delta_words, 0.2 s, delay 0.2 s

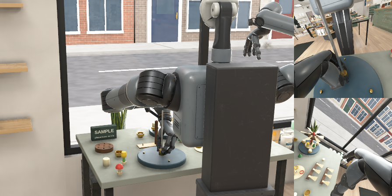R 483 216 1698, 0 100 0, -17 0 99, 96, tips 17 -13 122, 29 106 123, 6 107 125, -18 107 121. L 71 623 1560, -31 91 -27, -64 1 77, 17, tips 17 -27 123, 25 -60 125, 6 -62 125, -14 -43 56. Base. Camera 670, 0 24 97, 100 -1 0

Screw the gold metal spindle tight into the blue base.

R right 0t500500500 L down 1 away 1 ccw 8 close 13t500501500i500499500m500499500r500500500 B500500500
